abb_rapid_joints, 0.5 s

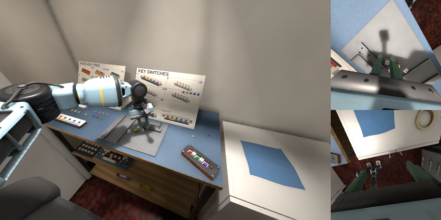R joints -3 114 41 115 -68 89 -141, 415 -377 200, 0 0 -100, 0 -100 0, 110. L joints 122 44 -102 86 102 -83 -102, 550 264 51, -10 -8 -99, -60 80 0, 22. Torso joints 409. Base. Camera 195 28 469, 76 25 -60, 32 -95 0
T_ROB_R: MoveAbsJ [-3.2,113.8,40.9,115.1,-67.7,89.1,-141.1], vmax, fine, tool0;
T_ROB_R: g_MoveTo 110.0;
T_ROB_L: MoveAbsJ [121.7,43.6,-102.1,86.0,102.0,-83.2,-102.4], vmax, fine, tool0;
T_ROB_L: g_MoveTo 21.8;
Set_torso [408.8];
Set_base [0.0,0.0,0.0];

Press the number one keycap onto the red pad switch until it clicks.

T_ROB_L: MoveAbsJ [120.3,44.7,-102.1,84.2,101.7,-82.5,-102.2], vmax, fine, tool0;
Set_base [-0.1,0.1,0.0];
